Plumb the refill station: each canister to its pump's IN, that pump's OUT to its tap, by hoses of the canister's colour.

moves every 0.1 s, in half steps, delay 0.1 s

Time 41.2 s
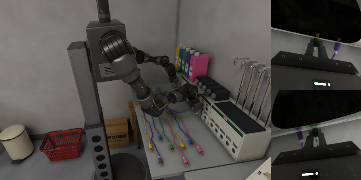C528 R601675486541591506514500401017e517625438 L587675586540592506514500401016e500602603

R502500496
R503500499 L503498499
hold
hold
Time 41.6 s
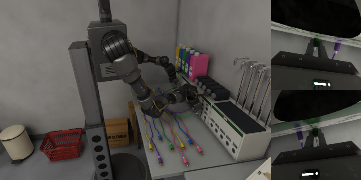C528 R601675486542591506514500401016e516625437 L587675586541591506514500401016e498603604

hold
R501500498500500500510 L503498499501500498510
hold
hold
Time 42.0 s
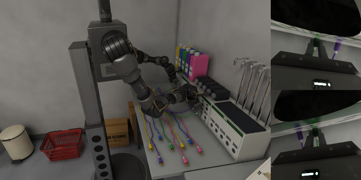C528 R601675486542591506514500401016e516625437 L587675586541591506514500401016e498603604

hold
R496492498 L496494500e499494508
R487472499 L486474498
R479458488500504500500 L478458499498496499500
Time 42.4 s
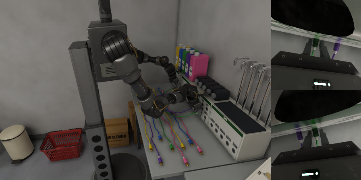C528 R601674486542591506514500401026e516625437 L587674586542591506514500401026e498602604

R477460468504514500500 L472458498496486500500
R477468439508526501500 L468466499491476500500
R471476413512536503500 L460476497487464499500
R469484394514544502500 L452484498486456498500
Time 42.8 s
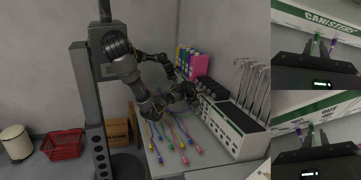C528 R597667480542591505505503400026e514627430 L582666586541591507523497403026e494602607

R468494387515550500500 L450494499486452496500
R470500392512552499500 L454500499488450497500
R472506396509552500500 L456506500490450498500
R475508403507552499500 L461508500493450497500e481526478
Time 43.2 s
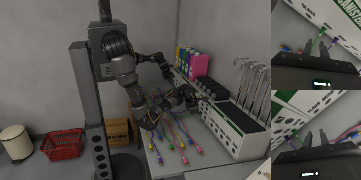C528 R590664458543590500472513405026e506630416 L572664586541591512553487416026e487608606

R478512407504554500500 L465510500496448498500e489528471
R478510411504554500500 L467510500496448498500e494536451
R479512414502552501500 L468512499498448499500e491552423
R479514420502552501500 L468514499498448499500e484564394
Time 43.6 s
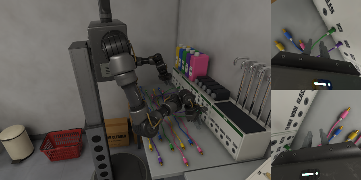C528 R586666439541590488439517423026e505628401 L564666586536591522579483441026e484614600

R482514424502552501500 L468516499499448502500e480560388
R483514426502552501500 L467518500499448502500e477544411
R485516432499552502500 L470518499499448502500e475526447
R485516441499552502500 L475518502500450500500e478516475
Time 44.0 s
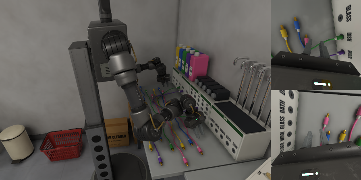C528 R582669423534591476415518450026e507623391 L558669586526591532595482474026e480625580

R487516455499546502500 L480518500500456500500e486508492
R492516470502538501500 L487516501502464501500e493502501
R497512483500528500500 L494512499500474500500e498498505
R497508492500516500500 L497510501500484500500
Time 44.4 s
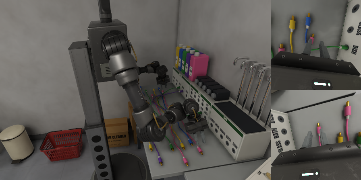C528 R579673413523591466404518481026e510621388 L554673586514591538598483505026e477627577

R499504497
R500502500500502500500
hold
L500498500500500500500
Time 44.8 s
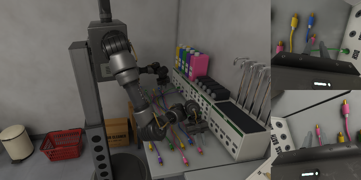C528 R579674412521591465402518488026e511621388 L553674586511591539598483512026e477627577

hold
L498500499
R499502502497500507500 L496504498501510507500
R498508504492500518500 L495508498503520517500
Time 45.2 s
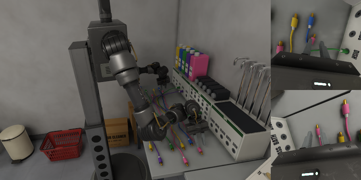C528 R579674412521591465402518488026e511621388 L553674586511591539598483512026e477627577

R499514506491500525500 L495514498506528525500
R499520506491500525500 L495520498508530526500
R499528506493500515500 L496530498506520516500
R498536504497500507500 L496538498
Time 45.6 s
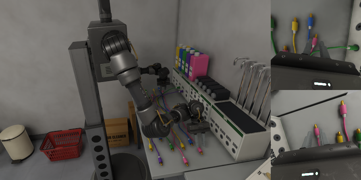C528 R579677413508591459401503487026e517621393 L552676585505591541600497494026e480626576

R496536500 L497536501499502502500
R498526499 L499526502
R500512500 L500512500
hold
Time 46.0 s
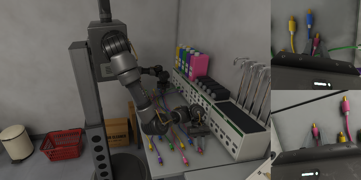C528 R579683413505591458401499488026e515623399 L552683585504591542600500490027e482624581

hold
R502500501500500500474 L500506500498500499474
hold
hold
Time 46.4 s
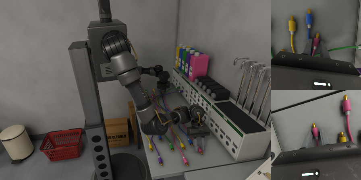C528 R579684413505591458401499487026e515623399 L552683585503591542600501490026e482624581

hold
hold
hold
L503506497
hold
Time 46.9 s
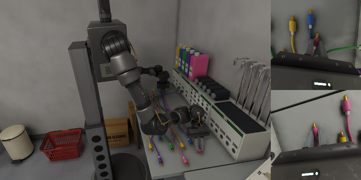C528 R579684413505591458401499487016e515623400 L551683585503591542600501491016e482624580

L503506499499500497500
L503506499
hold
R503500503
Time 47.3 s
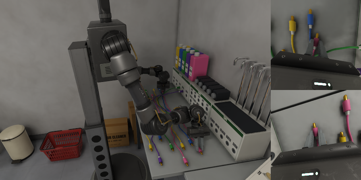C528 R579684413505591458401499487016e515623400 L552683585503590542600501491016e482624581

hold
hold
hold
R507464510503480488500 L508470493497516488500
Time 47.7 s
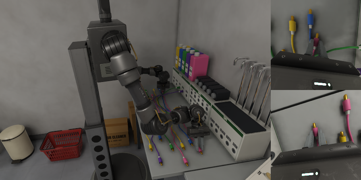C528 R579684413505591458401499487016e515623400 L552683585503590542600501491016e482624581

R510430522505458480500 L515436485496534479500
R508428532506446481500 L518428480496544480500
R507446543505444489500 L521444472497548488500
R512464551503442493500 L528462467497548492500
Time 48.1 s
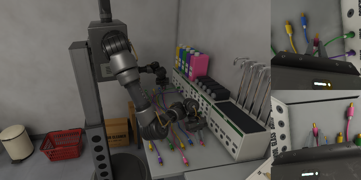C528 R580672418526590466409511460016e513620389 L555672582523590537594489468016e476626581

R518476558502442496500 L533476465497548497500
R520486564501440498500 L535484461498550499500
R517488565500442500500 L535488456500550500500
R515490568500442500500 L536490455500550500500
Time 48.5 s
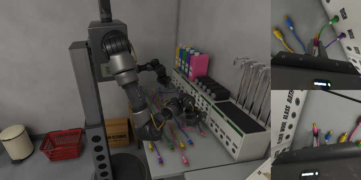C528 R584667430539590480433513427016e508624392 L561667574536590525577487437016e477625583

R516492573500442500500 L537492453501550503500
R517496580496440500500 L539494447503550503500
R519500585493442501500 L543498443505548504500
R521504595490442502500 L547502435506546505500
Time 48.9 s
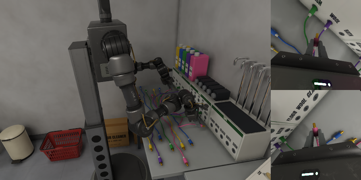C528 R587666446543590496469511406016e500630407 L569666564542590514551490414016e485620587

R519510603488444503500 L550506428511546505500
R522522598487450501500 L550520433512542503500
R524532588489458500500 L549530441510536502500
R522536558494474499500 L538534464506522501500
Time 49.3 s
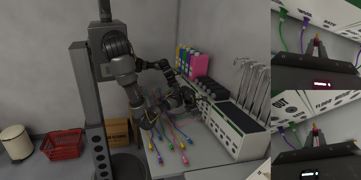C528 R592669465542591504506502400016e504631421 L579669551541591507522498402016e496615586

R516532529498488499500 L524530486503510499500
R507520510500496500500 L510520498
hold
hold
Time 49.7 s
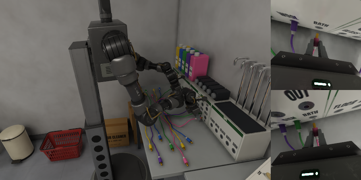C528 R595675472542591506515500401016e506630428 L584674547542591506514500401016e502612585

hold
hold
hold
hold
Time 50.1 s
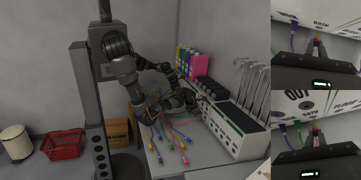C528 R595675471542591506515500401016e506630428 L584674547542590506515500401016e502612585

R499498497
hold
R499500497
hold
hold
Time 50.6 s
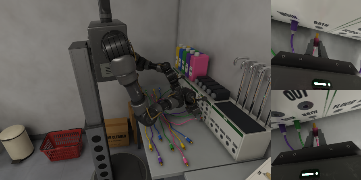C528 R594675471542591506515500401016e506630427 L584674547542591506515500401016e502612585

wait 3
R510500502 L513500501
R521500503 L523500502
R524498504 L523498502
R521500503 L517500501
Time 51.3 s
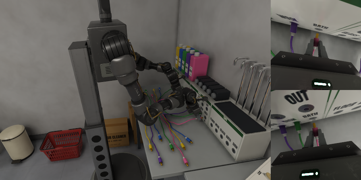C528 R596675471541591506515500401016e507630429 L586674548542591506515500401016e503611584

R514500502501500498500 L514500502e517488497
R513498501 L514498502
R514498502 L516498503500502500500
R519500502 L521500503
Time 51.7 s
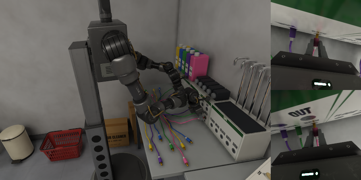C528 R600675472542591506515500401016e509629430 L589674548542591506515500401016e506609584

R527498503 L527500503500500500500
R532498506 L531500503
R532500506 L533500504
R537500506 L538500504
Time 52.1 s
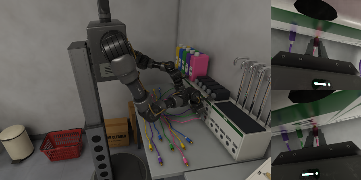C528 R602675472541591506514500401016e512627433 L591674548540591506514500401016e509607582

R535500505 L533500504
R527498503 L530500502
R514498502 L517500501
R503498499 L505500498
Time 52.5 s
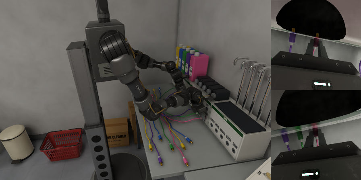C528 R603675472540592506515500401016e514627434 L592674549539592506514501401016e511607580

R498498499 L503500499
L503500499
hold
R502498501
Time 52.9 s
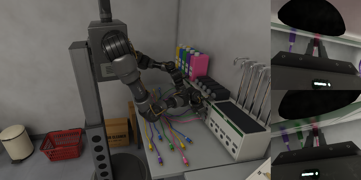C528 R603675472542591506515500401016e512628432 L592674549541591506514500401016e509608582

hold
L500500500500500500500
hold
hold
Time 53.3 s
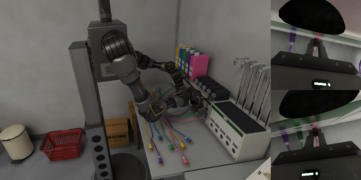C528 R603675472542591506515500401016e512628432 L592674549541591506514500401016e509608582

hold
R500498500500500500510 L501500498500500500510
hold
hold
hold
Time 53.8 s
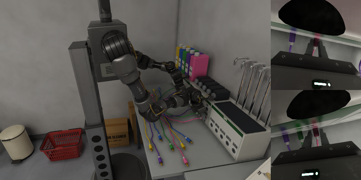C528 R603674473542591506515500401026e512627432 L592674548541591506514500401024e509608582

hold
hold
R495494498 L496492500
R486474498 L487472499501500498500
R476458489502506501500 L476458505499496497500
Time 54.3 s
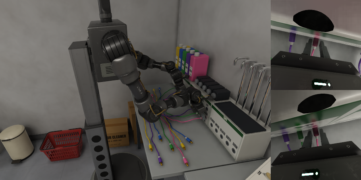C528 R603673472542591506515500401026e512628432 L592673548541591506514500401026e509608582

R469456475506516501500 L463456525495484498500
R462464457510530502500 L448464551489470500500
R455476438514544502500 L435474576487456499500
R449488429514552502500 L427486590486448498500e427536520
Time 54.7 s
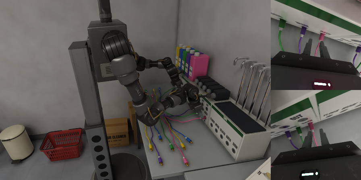C528 R596665466542591505500505400026e508629427 L584665555541591507528495404026e502612585

R448498426515556500500 L425498594486444496500
R454504431513558499500 L429504589488442497500
R457510435509558500500 L433510582491442496500e429540481
R461512436506560501500 L438512580495442498500e429544462
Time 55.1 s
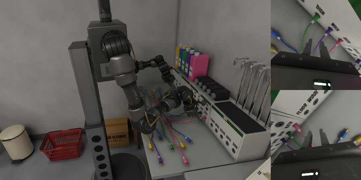C528 R586665452543590497461515409026e503630412 L569664573540591514562485423026e487619588

R462514439504560500500 L440516574496440498500e431540458
R464514442504560502500 L442516570497440501500e439528470
R466516445501558503500 L444518567499440502500e451516491
R467516452501558503500 L448518562500442500500e464506506
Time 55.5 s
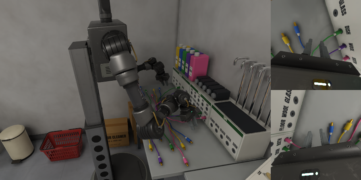C528 R578668439538591483427518434026e510624394 L557667588532591527587483455026e473627580

R470518456502558501500 L451520559500442500500e472502514
R474518460502556501500 L459520552500444500500
R480518467501552503500 L467520540500448500500
R484518477499542502500 L476518529500458500500
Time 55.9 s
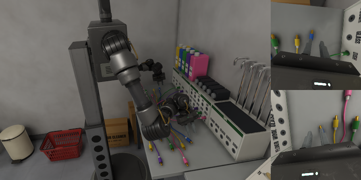C528 R572671430528591470407518467026e516619388 L548671599519591536598483493026e467628582

R491514487500530500500 L486514516500470500500
R495510496500518500500 L494510508500482500500
R500504500500508500500
hold
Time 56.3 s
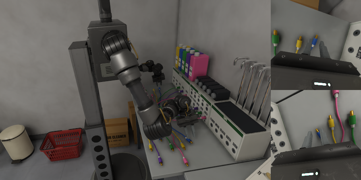C528 R571674428522591465403518486026e517618389 L545674602511591539598483512026e467627584

L501500498500500500500
hold
L500500500
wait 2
R502500501 L500498500
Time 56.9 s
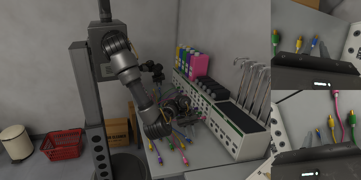C528 R571674428521591465403518486026e517618389 L545674602511591539598483512026e467627584

hold
hold
hold
R498502505497488507500 L503504499501506507500
R494504513494474513500 L503506497502514514500
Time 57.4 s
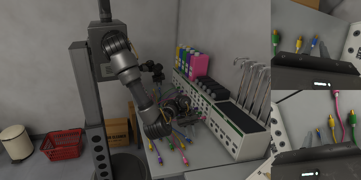C528 R571674428521591465403518486026e517618389 L545674602511591539598483512026e467627584

R493508515491466516500 L505508498503516517500
R494510513490464513500 L504508500503516517500
R493512515490466513500 L503512499506516516500
R493516515490468513500 L503518497505516513500
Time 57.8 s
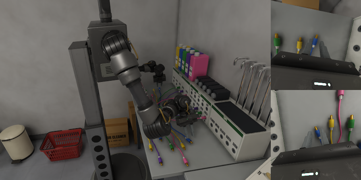C528 R570675431520591464407507465026e517620391 L546675602505591540600493502026e471626583

R496528509494480508500 L503530499502510510500
R497538503 L502538501500504504500
R498534499 L500534500
R500522500 L498522499
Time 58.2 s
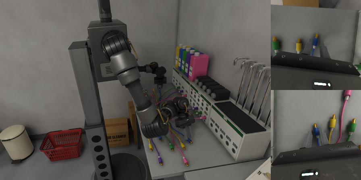C528 R569681433520591463413500451026e514622395 L547681602502591542600501494026e475624587

L500510500
L500504500
hold
R500500500500498500474 L500500500500500500474
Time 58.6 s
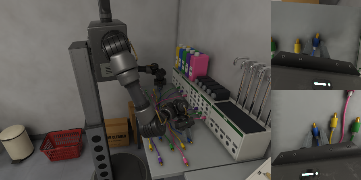C528 R569684433520591463413500451026e512623396 L546684602502591542600500494026e475623589

hold
R500500500500500500500
hold
hold
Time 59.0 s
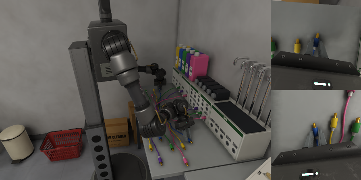C528 R569684433520591463413500451017e512623396 L546684602502591542600500494016e475623589

hold
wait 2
R503462517506484492500 L504462500498518490500
R509430535510468483500 L512428499497536481500
R510424555512458483500 L517424501496548479500e462502516
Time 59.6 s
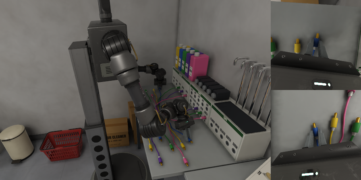C528 R569682434523591465415502448016e513623395 L547682602506591541599498490016e473623589

R511444573509456489500 L522444501498552486500e481492527
R516462591507454494500 L529464504497552492500e494482537
R521476599503454497500 L532478506496552498500e501474547
R520484606500454500500 L533486504498552499500e505466557
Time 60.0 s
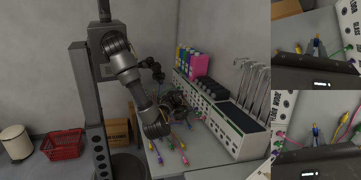C528 R572669448540590482435513425016e517620392 L551669602529590533589487456016e467622594

R521488610500454500500 L534488502500554500500
R520490616500454500500 L532492501499552502500
R519494618497456501500 L533492504501550503500
R519496623496458500500 L534496502503548503500
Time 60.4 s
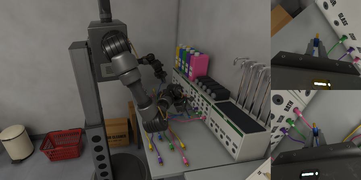C528 R576666470543590495463513408016e516625408 L558667602539590520567487427016e469616605

R518498620495462502500 L534500502505544502500
R518500620495466502500 L531502503505538502500
R516504621493468501500 L530504502507536503500
R517508619492472499500 L530508502509532504500
